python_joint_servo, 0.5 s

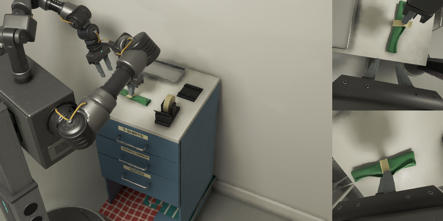R joints 109 -6 -124 86 -52 21 -3, 522 17 45, -1 5 -100, 13 -99 -5, 0. L joints 110 37 -117 114 -50 8 93, 510 174 85, 9 -33 -94, -96 -27 0, 45. Torso joints 728. Base. Camera -454 -1250 1441, 50 53 -69, 71 -70 -2
right.servo_j([1.901, -0.109, -2.162, 1.500, -0.910, 0.373, -0.060])
right.gripper.move(0.000)
left.servo_j([1.915, 0.641, -2.046, 1.989, -0.872, 0.132, 1.628])
left.gripper.move(0.045)
torso.move(0.728)
base.move(0.000, 0.000, 0.000)

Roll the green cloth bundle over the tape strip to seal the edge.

right.servo_j([1.816, -0.192, -2.176, 1.272, -0.997, 0.413, -0.338])
left.servo_j([1.947, 0.652, -2.058, 1.984, -0.921, 0.168, 1.616])
left.gripper.move(0.046)
